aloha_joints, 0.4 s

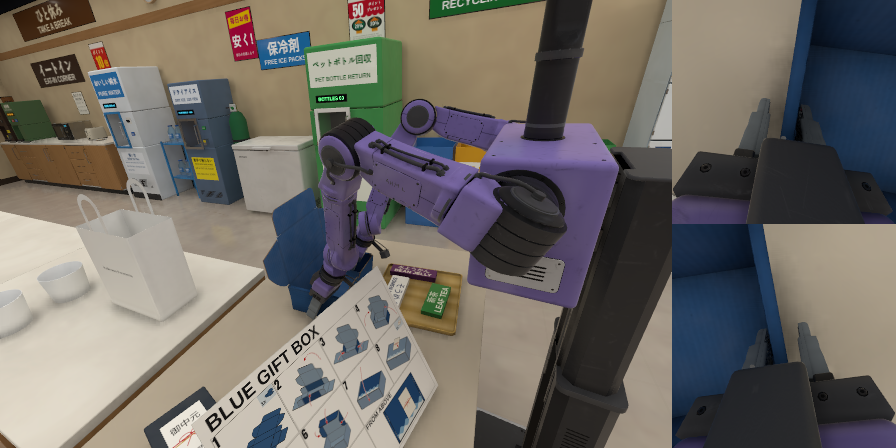R joints 113 -8 17 95 -95 -29 110, 546 -132 29, 42 -13 -90, 8 -98 18, 33. L joints 114 -8 18 97 -90 -34 117, 527 135 28, 39 19 -90, 7 -98 -18, 33. Torso joints 812. Base. Camera 59 687 637, 50 -75 -43, -85 -52 -9
[1.986, -0.137, 0.316, 1.693, -1.570, -0.590, 2.036, 0.35, 1.978, -0.133, 0.288, 1.658, -1.664, -0.504, 1.926, 0.35, 0.812, 0.000, 0.000, 0.000]

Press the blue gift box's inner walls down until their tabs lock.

[1.957, -0.163, 0.303, 1.672, -1.604, -0.599, 2.088, 0.34, 1.947, -0.149, 0.278, 1.635, -1.704, -0.516, 1.978, 0.34, 0.811, 0.000, 0.000, 0.000]
